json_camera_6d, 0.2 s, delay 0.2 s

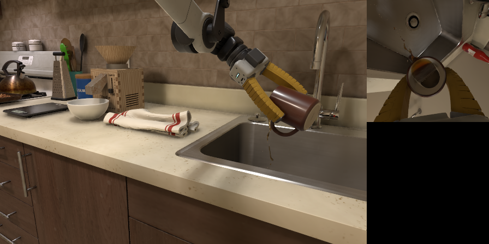R 258 -34 619, 66 72 -20, 73 -56 40, 76. Camera 1152, 0 -97 -25
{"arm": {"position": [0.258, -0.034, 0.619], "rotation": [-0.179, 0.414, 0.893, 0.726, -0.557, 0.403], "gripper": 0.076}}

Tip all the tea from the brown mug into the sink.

{"arm": {"position": [0.253, -0.040, 0.624], "rotation": [-0.055, 0.581, 0.812, 0.654, -0.593, 0.469], "gripper": 0.053}}
